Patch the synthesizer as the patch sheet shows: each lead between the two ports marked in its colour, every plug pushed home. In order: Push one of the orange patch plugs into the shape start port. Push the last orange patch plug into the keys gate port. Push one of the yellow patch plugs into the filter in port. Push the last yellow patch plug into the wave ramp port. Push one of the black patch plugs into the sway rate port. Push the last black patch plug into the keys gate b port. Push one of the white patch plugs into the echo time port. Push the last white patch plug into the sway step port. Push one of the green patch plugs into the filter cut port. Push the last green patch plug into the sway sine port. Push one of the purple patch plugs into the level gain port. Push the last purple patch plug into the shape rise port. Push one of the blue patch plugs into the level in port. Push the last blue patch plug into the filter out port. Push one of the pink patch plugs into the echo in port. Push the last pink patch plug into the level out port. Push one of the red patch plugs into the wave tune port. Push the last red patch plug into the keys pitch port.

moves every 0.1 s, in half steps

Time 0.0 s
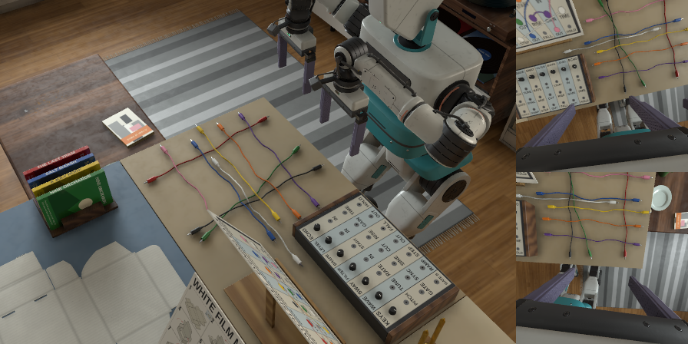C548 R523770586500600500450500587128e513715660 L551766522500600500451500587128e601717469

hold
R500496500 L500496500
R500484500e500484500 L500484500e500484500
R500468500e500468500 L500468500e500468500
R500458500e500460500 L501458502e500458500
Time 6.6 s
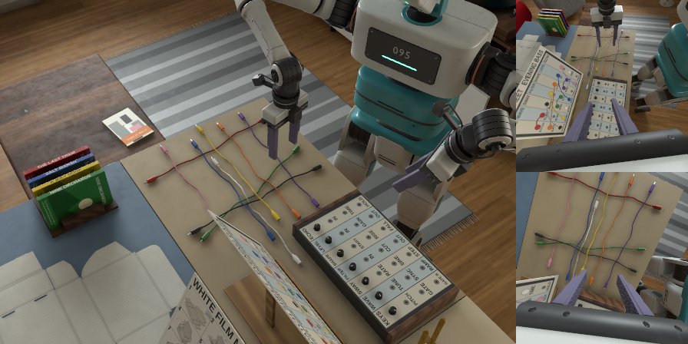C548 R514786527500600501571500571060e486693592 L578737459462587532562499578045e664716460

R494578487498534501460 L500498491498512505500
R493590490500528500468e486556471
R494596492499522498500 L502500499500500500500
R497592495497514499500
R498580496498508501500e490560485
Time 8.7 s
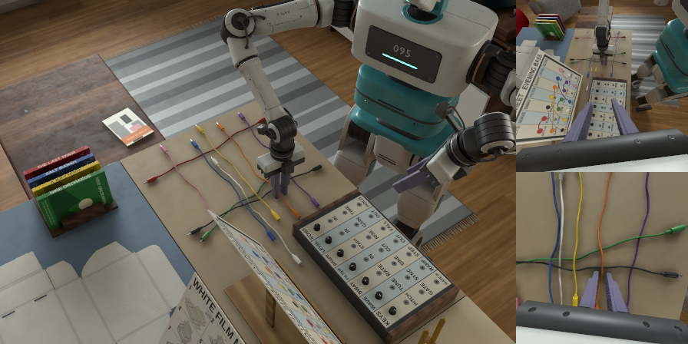C548 R514830525500600500586500551017e483723580 L578737458462587533565500576045e664716460

R502510499
hold
hold
hold
hold
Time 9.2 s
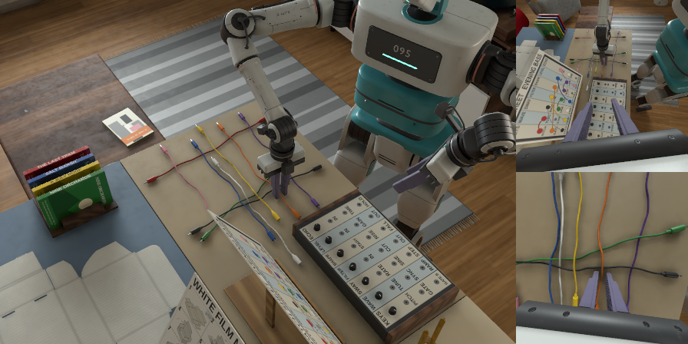C548 R514830525500600500586500551017e483723580 L578737458462587533565500576045e664716460

hold
hold
hold
hold
hold
R502506499
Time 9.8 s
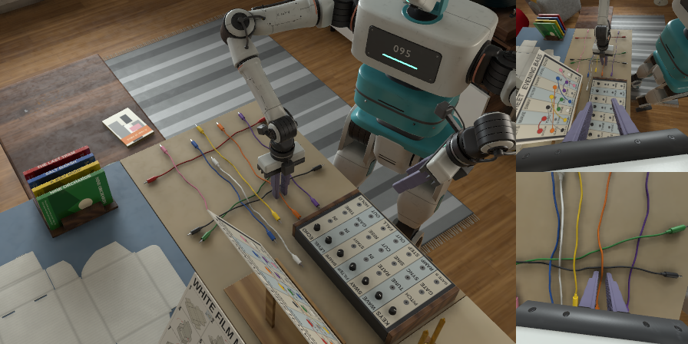C548 R514830525500600500586500551017e483723580 L578737458462587533565500576045e664716460

R502504499500500500483
hold
hold
hold
R500502500
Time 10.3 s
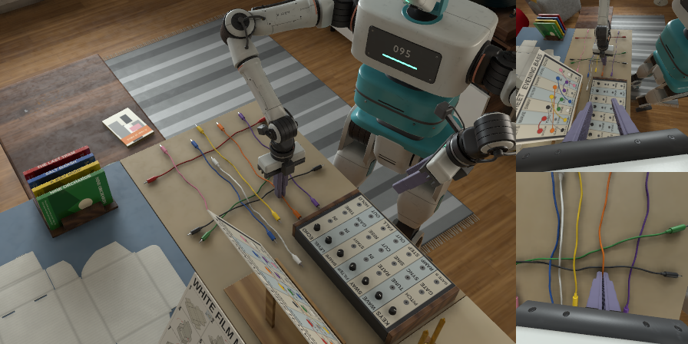C548 R514830525500600500586500551002e483723580 L578737458462586533565500576045e664716460

R500492500
R500478500
R500452500
R500430500
R500414500501502497500
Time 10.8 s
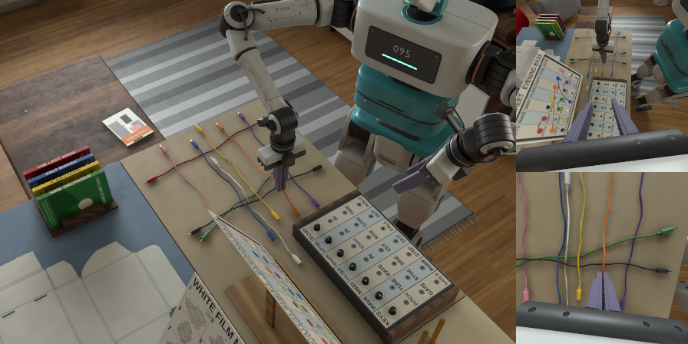C548 R514823525500600500586500551002e482718583 L578737458462586533565500576045e664716460

R500404500499506494500
R501402502499510489500e496456538
R503402501500512487500
R502402499500516482500
R500404500500520478500
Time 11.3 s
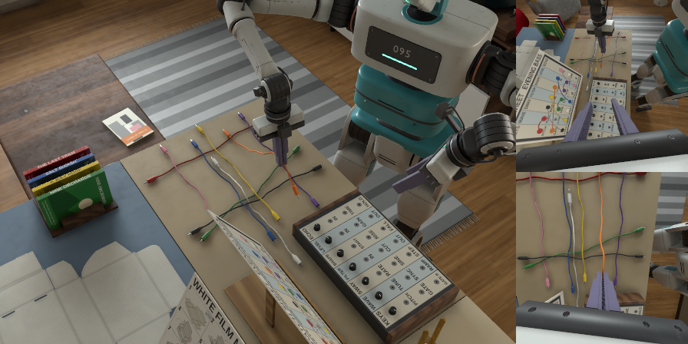C548 R514796525508600498590493544002e481707594 L578737458462586533565500576045e664716460

R500406500499522476500
R500406500499524476500
R501408502499524474500e500484538
R500408500497522475500e501484535
R499408498499524474500e502486528
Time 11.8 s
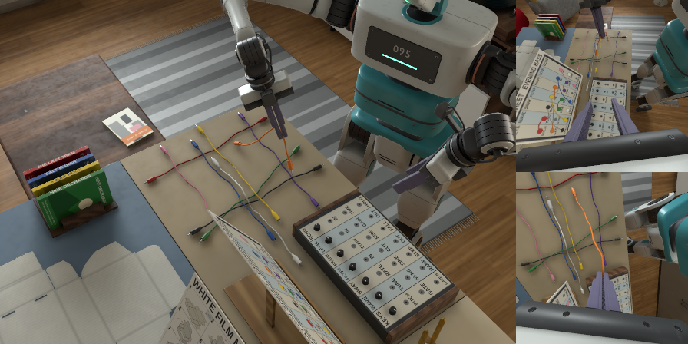C548 R514769525531595492593472523002e480703605 L578737458462586533565500576045e664716460

R501408497499524474500
R499408498499524474500
R499406498499524476500
R499406498498522477500
R499408498497522475500
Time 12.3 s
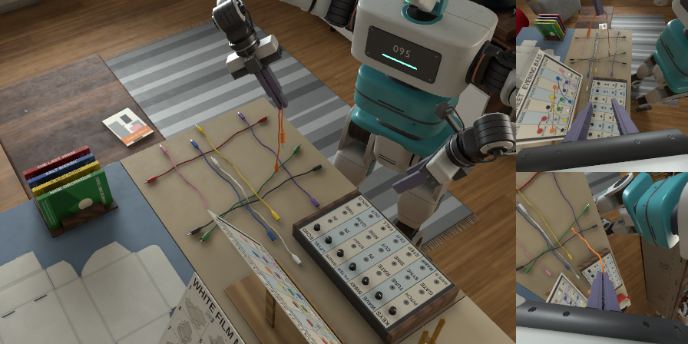C548 R514740525551584480586448501002e481700611 L578737458462586533565500576045e664716460

R497414499498522477500
R497426499499518480500e506486513
R499448498499514485500
R499468498500508491500
R500486500
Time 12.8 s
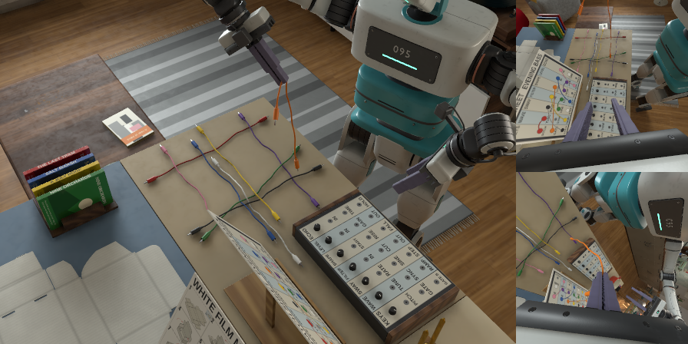C548 R513723524560574471576435490002e482698614 L578737458462586533565500576045e664716460

R500498500499500498500
hold
R500500500
hold
hold
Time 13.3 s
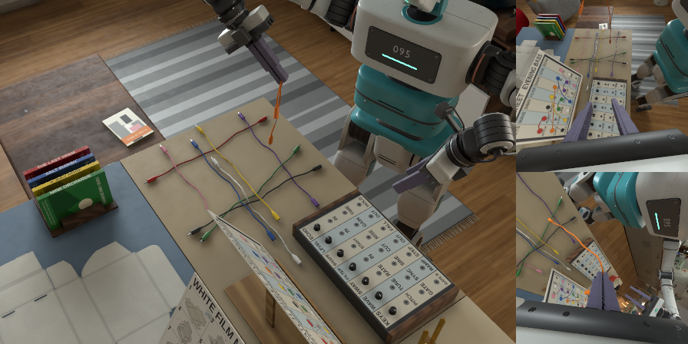C548 R513722525561574470575434490002e482698615 L578737458462587533565500576045e664716460

hold
hold
hold
hold
hold
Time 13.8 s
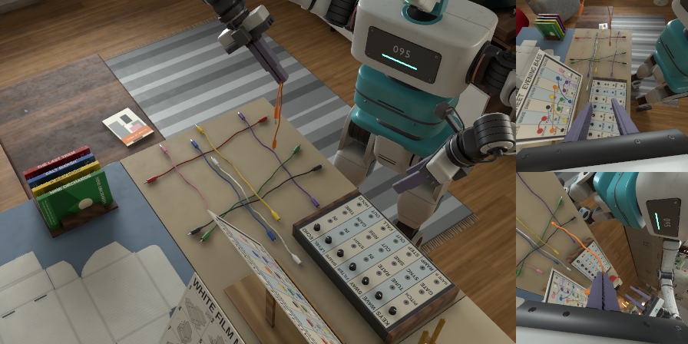C548 R513722525561574470575434490002e482698615 L578737458462587533565500576045e664716460

hold
hold
hold
hold
hold
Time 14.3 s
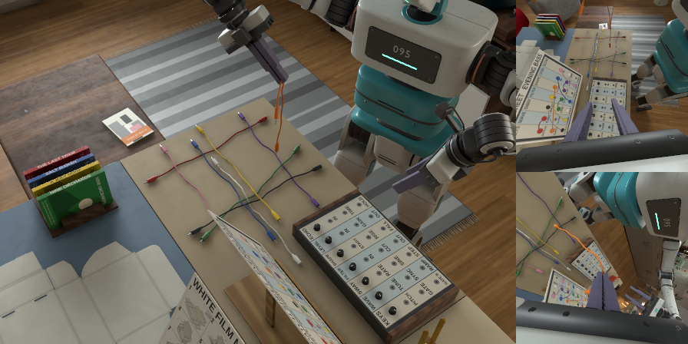C548 R513722525561574470575434490002e482698615 L578737458462587533565500576045e664716460

hold
hold
hold
hold
hold
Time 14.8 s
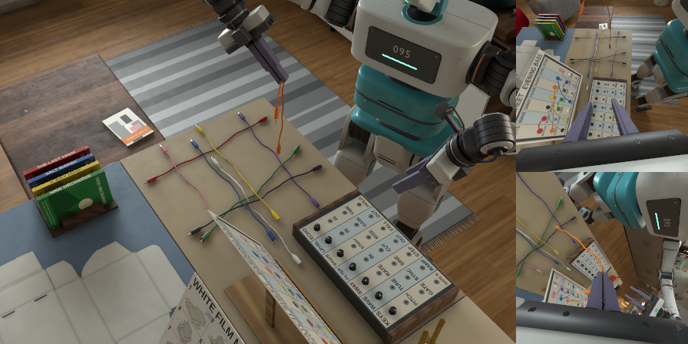C548 R513722525561574470575434490002e482698615 L578737458462587533565500576045e664716460

hold
hold
hold
hold
hold
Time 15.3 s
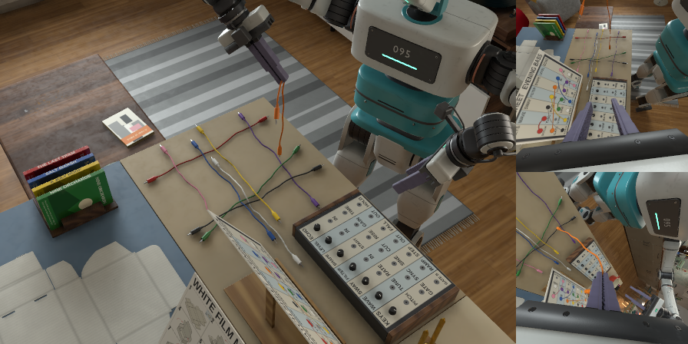C548 R513722525561574470575434490002e482698615 L578737458462587533565500576045e664716460

hold
hold
hold
hold
hold
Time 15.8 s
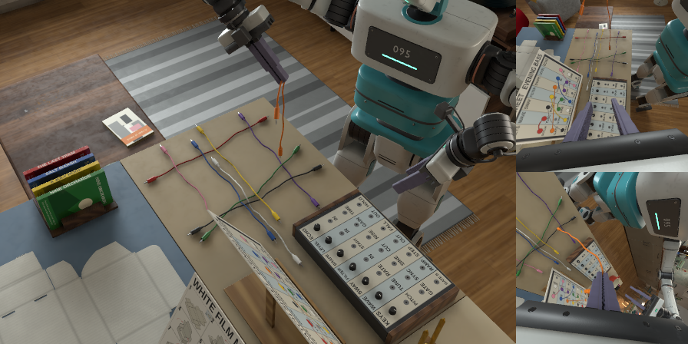C548 R513722525561574470575434490002e482698615 L578737458462587533565500576045e664716460

hold
hold
hold
hold
hold
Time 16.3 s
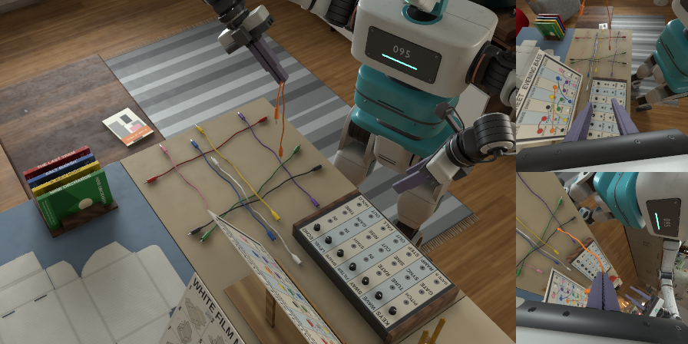C548 R513722525561574470575434490002e482698615 L578737458462587533565500576045e664716460

R503494496500502500500 L490504507
R504486494499504498500 L477510518
R507474488500504496500 L462516532
R510464484499506494500 L452522543
R514456478498508492500 L459520535
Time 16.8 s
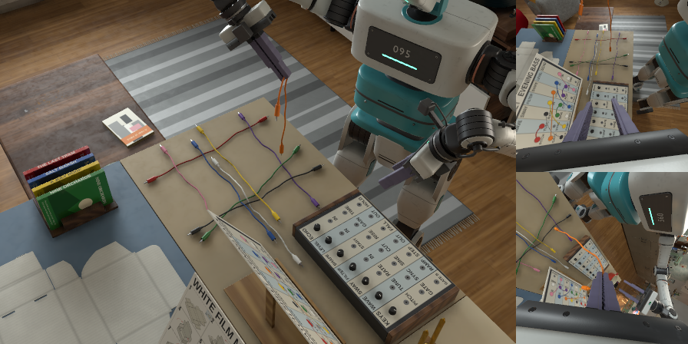C548 R515716522562572468572432487002e482697613 L570740465462587533565500576045e660717459

R516448474499510489500 L473512522
R522442467498510487500 L487504511
R525440459498512487500
R530436452497514486500e513470472
R533434448497514486500 L500500500
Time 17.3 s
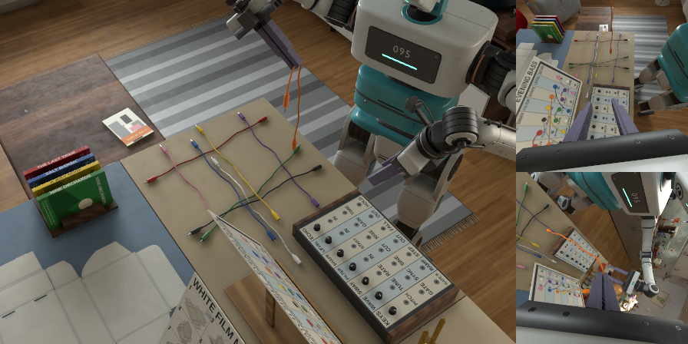C548 R521700512566564460562424481002e485690606 L566742468462587533565500576045e658717459

R536436442497514486500
R540438436497514486500
R542444431497514486500
R543452428498512487500
R546460424498512487500
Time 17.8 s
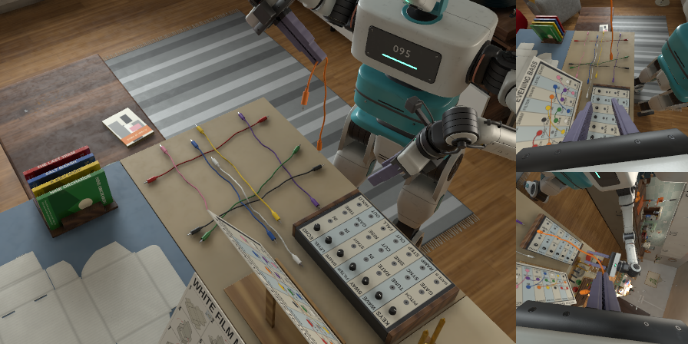C548 R532684494568555451549417474002e491683592 L566742468462587533565500576045e658717459

R547466424497512488500
R546470426497510490500e534480450
R542476431497508490500
R536482438498508492500
R531486449499506494500
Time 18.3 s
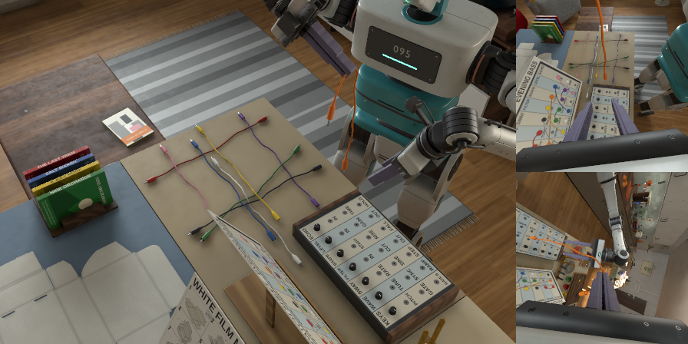C548 R545677474568548445539412471002e500679578 L566742468462587533565500576045e658718459

R525490459498504496500
R521492465498504496500
R517494472498504496500
R514496478
R506498486499502498500
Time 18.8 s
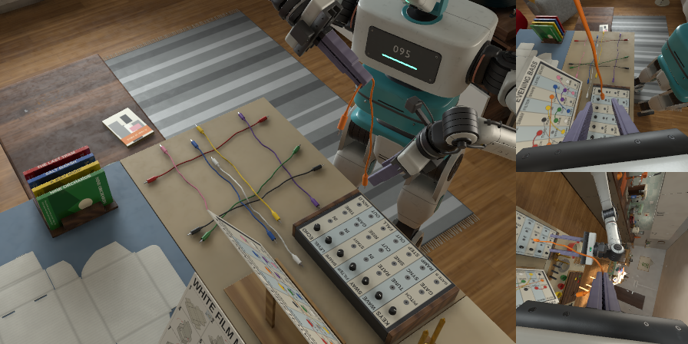C548 R550675465568546442535411471002e505678571 L566742468462587533565500576045e658718459

R505498493
hold
hold
hold
hold
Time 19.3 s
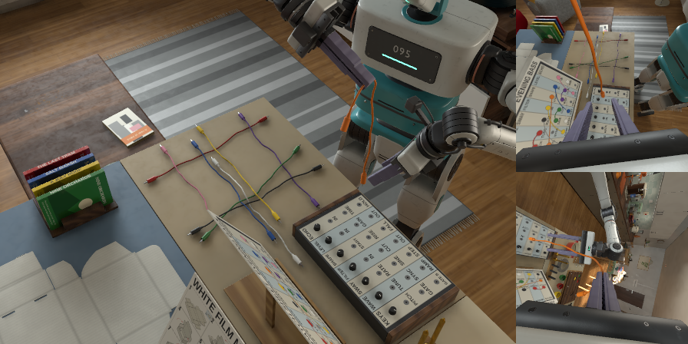C548 R551674464568545442535411471002e506678570 L566742468462587533565500576045e658718459

hold
hold
hold
hold
hold
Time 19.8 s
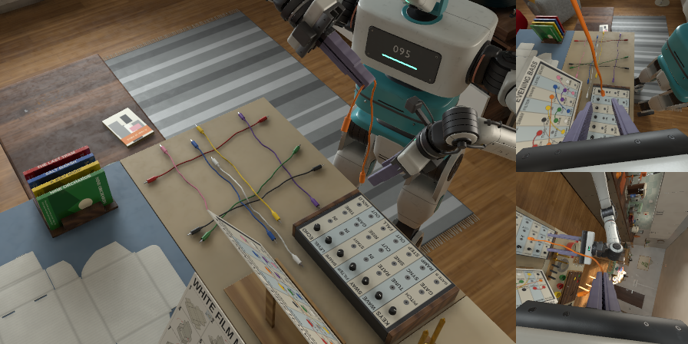C548 R551674464568545442535411471002e506678570 L566742468462587533565500576045e658718459

hold
hold
hold
hold
hold
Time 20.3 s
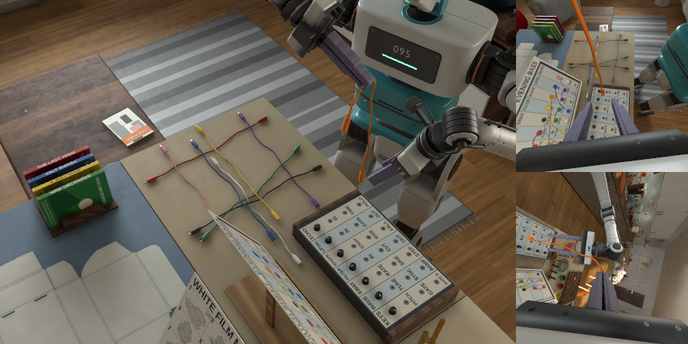C548 R551674464568545442535411471002e506678570 L566742468462587533565500576045e658718459

hold
hold
L497504504
L493510508497500499500
L487522515496500495500
L484530521495500494489
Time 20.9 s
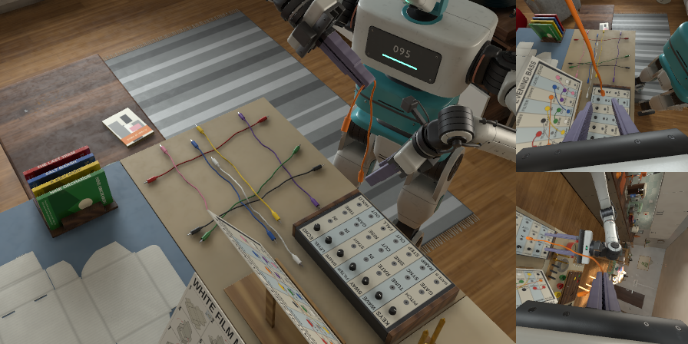C548 R551674464568545442535411471002e506678570 L565744469463588531565500576045e656718459

L479532526496500495500e484500499
L476530525496500497500e484502499
L479526521e484506499
L483520515499500498500e487502500
L489512510
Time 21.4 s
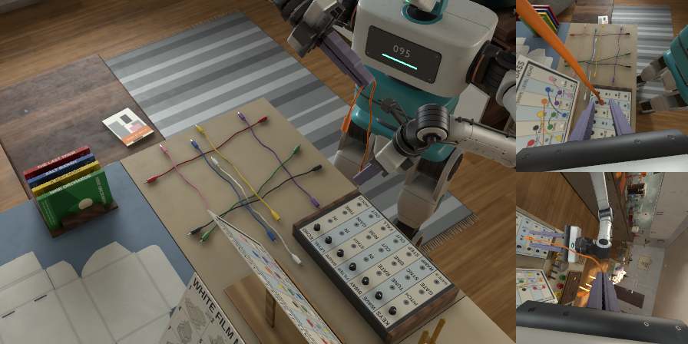C548 R551674464568545442535411471002e505678570 L559752475466590529565500576034e652719459

R500500500 L494506505
L497502504
hold
L500500500
L500500500500500500466
hold
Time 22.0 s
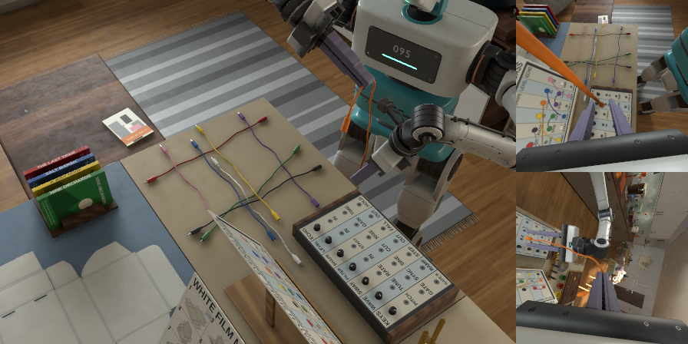C548 R551674464568545442535411471002e505678570 L558753476466590529565500576034e651719459

hold
hold
hold
hold
hold
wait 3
